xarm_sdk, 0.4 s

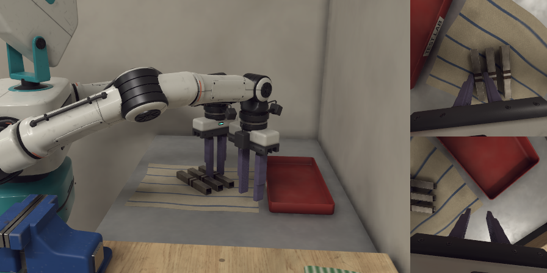R 588 -133 57, 0 0 -100, 46 -89 -1, 44. L 536 82 26, 0 0 -100, -89 -45 0, 28. Base. Camera 334 -1080 505, 14 94 -30, 99 -15 0
right.set_servo_cartesian([587.6, -133.4, 57.5, -179.7, 0.1, 27.5])
right.set_gripper_position(290)
left.set_servo_cartesian([535.9, 82.2, 26.3, 179.8, 0.0, -62.9])
left.set_gripper_position(186)
base.move(0.0, 0.0, 0.0)

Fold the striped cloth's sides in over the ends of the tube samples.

right.set_servo_cartesian([587.5, -133.4, 57.7, -179.7, 0.1, 27.5])
left.set_servo_cartesian([506.9, 67.5, 43.7, 179.8, -0.1, -63.0])
left.set_gripper_position(182)
base.move(-0.2, 0.0, 0.0)
